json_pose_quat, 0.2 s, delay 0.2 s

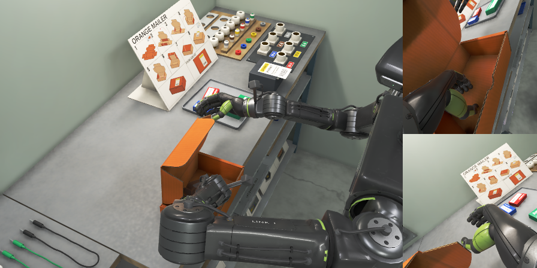R 573 -182 982, 63 68 -38, 74 -67 1, 41, tips 14 21 124, 21 77 125, 4 77 125, -12 77 122, -27 80 109. L 458 39 837, 0 0 -100, -78 63 0, 40, tips 15 -19 124, 21 -74 125, 4 -75 125, -12 -75 122, -27 -77 109. Base. Camera 118 696 1797, 34 -66 -67, -89 -46 0
{"right": {"position": [0.573, -0.182, 0.982], "rotation": [0.220, -0.758, -0.338, -0.513], "gripper": 0.041, "thumb": [0.014, 0.021, 0.124], "index": [0.021, 0.077, 0.125], "middle": [0.004, 0.077, 0.125], "ring": [-0.012, 0.077, 0.122], "little": [-0.027, 0.080, 0.109]}, "left": {"position": [0.458, 0.039, 0.837], "rotation": [0.000, 0.431, -0.902, -0.002], "gripper": 0.040, "thumb": [0.015, -0.019, 0.124], "index": [0.021, -0.074, 0.125], "middle": [0.004, -0.075, 0.125], "ring": [-0.012, -0.075, 0.122], "little": [-0.027, -0.077, 0.109]}, "base": [0.000, 0.000, 0.000]}

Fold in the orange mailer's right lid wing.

{"right": {"position": [0.537, -0.157, 0.981], "rotation": [0.231, -0.750, -0.352, -0.510], "gripper": 0.059, "thumb": [0.016, 0.006, 0.124], "index": [0.021, 0.083, 0.125], "middle": [0.004, 0.082, 0.125], "ring": [-0.012, 0.083, 0.122], "little": [-0.027, 0.085, 0.109]}, "left": {"position": [0.455, 0.040, 0.827], "rotation": [0.001, 0.431, -0.902, -0.005], "gripper": 0.044, "index": [0.021, -0.080, 0.126], "middle": [0.004, -0.076, 0.126]}, "base": [0.000, 0.000, 0.001]}
